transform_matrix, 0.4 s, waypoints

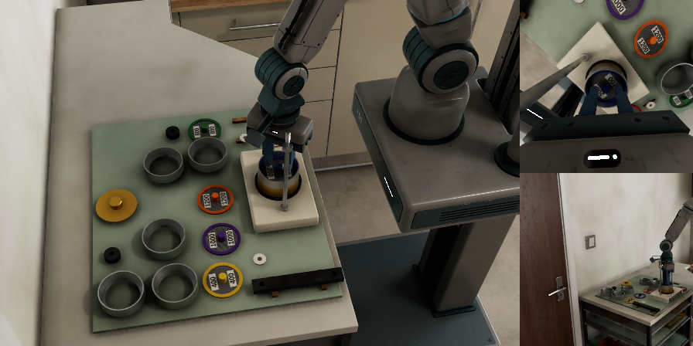R 382 78 102, 0 0 -100, 80 -60 0, 29. Base. Camera 580 893 1059, -13 -63 -76, -98 19 0
matrix: 0.597 0.802 -0.001 0.382 0.802 -0.597 0.000 0.078 -0.001 -0.001 -1.000 0.102; gripper: 0.029
base: 0.000 0.000 0.000

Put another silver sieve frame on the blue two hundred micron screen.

matrix: 0.598 0.802 -0.001 0.397 0.802 -0.598 0.001 0.071 0.000 -0.002 -1.000 0.177
